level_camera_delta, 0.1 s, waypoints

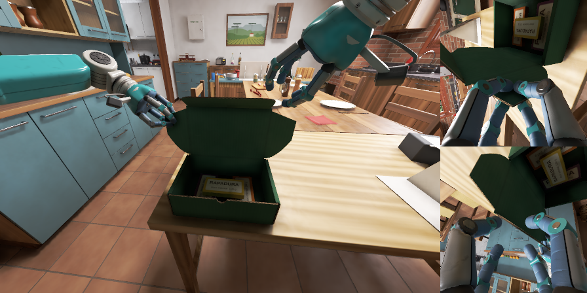R 126 56 302, -35 79 50, -94 -31 -17, 46, tips 0 -29 123, 30 0 123, 0 30 123, -29 0 123. L -135 158 389, 80 58 -15, -50 49 -71, 1, tips 0 9 121, 10 0 122, 0 -5 122, -6 0 123. Base. Head 5 32. Camera 1109, 0 53 85, 100 0 0

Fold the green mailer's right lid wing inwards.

R521501513471519523499t500500500i500500500m500501500r499500500 L500500501500500500499t500486492i472497479m499533466r535497465 E501500
